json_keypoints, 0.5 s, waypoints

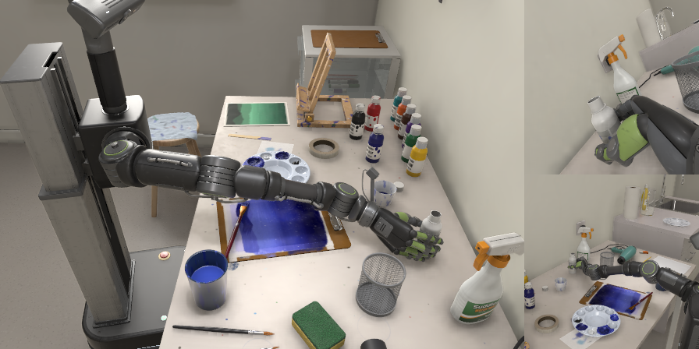R 760 -417 806, 94 -1 -34, 1 -100 6, 54, tips 16 16 113, 25 84 113, 6 89 114, -11 89 111, -29 88 95. Camera 260 -998 1488, 14 78 -61, 98 -18 0
{"arm": {"points": [647.3, -414.9, 846.3, 759.9, -379.5, 803.3, 760.4, -453.6, 807.7], "thumb": [16.4, 15.8, 113.2], "index": [24.8, 83.8, 113.5], "middle": [6.4, 88.8, 114.4], "ring": [-11.4, 89.3, 111.3], "little": [-28.6, 88.2, 95.5]}}

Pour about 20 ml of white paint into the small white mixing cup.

{"arm": {"points": [651.2, -415.3, 846.0, 763.8, -382.6, 803.1, 764.2, -451.9, 807.3], "thumb": [16.3, 16.5, 113.6], "index": [24.9, 81.8, 114.1], "middle": [6.4, 83.8, 114.4], "ring": [-11.4, 84.3, 111.3], "little": [-28.6, 84.2, 96.5]}}
